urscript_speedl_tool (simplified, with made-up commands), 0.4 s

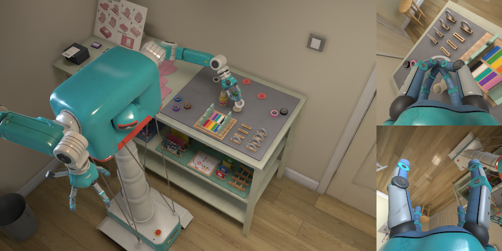R -333 934 559, 0 100 0, 58 0 81, 126, tips 0 -73 123, 72 0 123, 0 72 123, -72 0 123. L 213 1281 1293, 46 70 -55, -68 -13 -72, 3, tips 0 8 122, 8 0 123, 0 -8 122, -8 0 122. Base. Camera 1443, -2 75 66, 100 3 0

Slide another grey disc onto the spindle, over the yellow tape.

right: speedl(in_tool([0.000, 0.000, 0.000, 0.00, 0.00, 0.00]), a=5)
right: rq_move(0)
right: set_thumb([0.000, 0.000, 0.000])
right: set_index([0.000, 0.000, 0.000])
right: set_middle([0.000, 0.000, 0.000])
right: set_ring([0.000, 0.000, 0.000])
left: speedl(in_tool([-0.048, -0.052, -0.080, 0.02, 0.39, -0.61]), a=5)
left: rq_move(255)
left: set_thumb([0.000, 0.000, 0.000])
left: set_index([0.000, 0.000, 0.000])
left: set_middle([0.000, 0.000, 0.000])
left: set_ring([0.000, 0.000, 0.000])
set_base([0.000, 0.000, 0.000])
